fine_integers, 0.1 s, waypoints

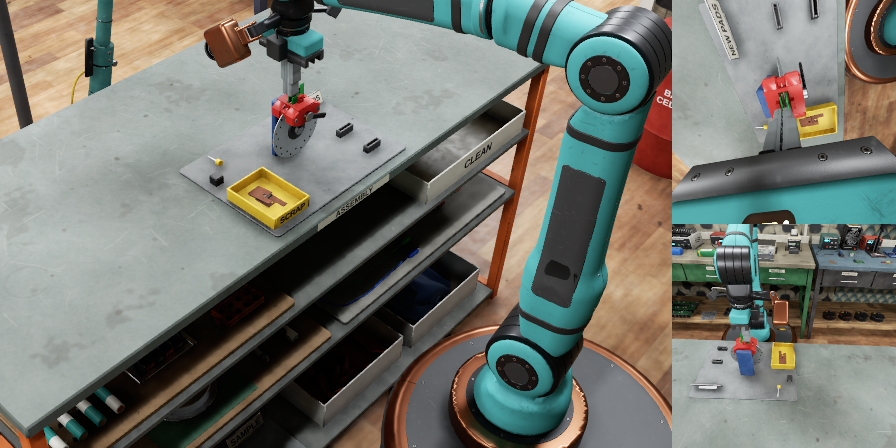R 595 101 167, 0 0 -100, -100 -6 0, 1. Camera -399 1029 1071, 51 -54 -67, -70 -71 4
59492,10108,16722,22807,-21578,-22,59

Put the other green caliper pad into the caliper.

59544,10101,16628,22754,-21657,-97,1459
